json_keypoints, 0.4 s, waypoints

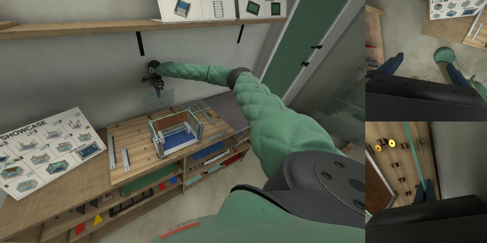R 925 -237 1045, 4 0 -100, 100 0 4, 4. L 493 602 1436, 0 0 -100, 0 -100 0, 110. Base. Head -27 43. Camera 138 -35 1538, 64 -33 -69, -45 -89 1
{"right": {"points": [919.7, -237.0, 1165.2, 913.1, -237.1, 1044.8, 936.9, -237.0, 1045.9]}, "left": {"points": [492.9, 601.8, 1556.1, 493.0, 536.5, 1436.2, 493.0, 666.5, 1436.0]}, "base": [0.0, 0.0, 0.000], "head": [-0.470, 0.756]}

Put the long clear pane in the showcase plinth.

{"right": {"points": [871.6, -237.8, 1248.5, 865.6, -237.6, 1128.2, 885.6, -237.6, 1128.9]}, "left": {"points": [496.8, 602.1, 1553.7, 496.7, 537.0, 1433.7, 496.7, 667.0, 1433.6]}, "base": [0.0, -0.2, 0.000], "head": [-0.467, 0.755]}
